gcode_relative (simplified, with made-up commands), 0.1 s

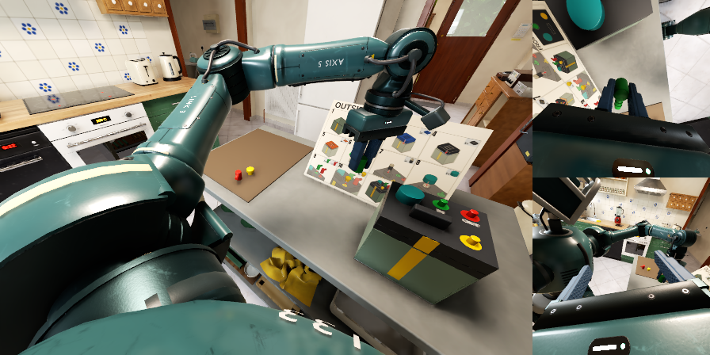R 332 -126 423, -36 93 -7, 86 36 36, 110. L 473 170 222, 0 0 -100, -90 43 0, 23. Base. Head 48 39. Camera 87 64 454, 52 58 -63, 74 -67 0

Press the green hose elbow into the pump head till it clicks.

T2 G91 G1 X3.5 Y-8.5 Z2.8 A-0.3 B-0.3 C-4.1 S0.4
